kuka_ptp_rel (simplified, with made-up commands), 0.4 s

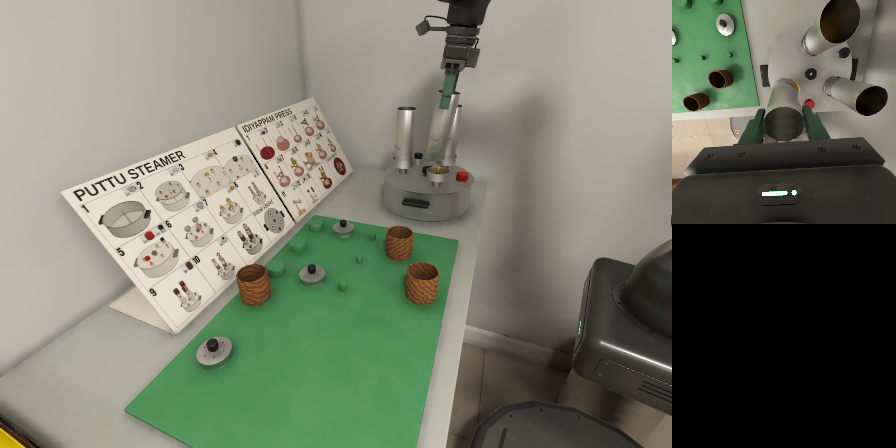R joints 18 27 73 3 75 -32, 537 -211 312, 10 3 -99, 22 -97 0, 52. Torso joints 457. Base. Camera 254 604 468, 53 -68 -50, -80 -59 -4

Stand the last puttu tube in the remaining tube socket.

PTP_REL {A1 1.91, A2 0.76, A3 1.29, A4 0.21, A5 -1.94, A6 -2.06}
GRIP(41.6)
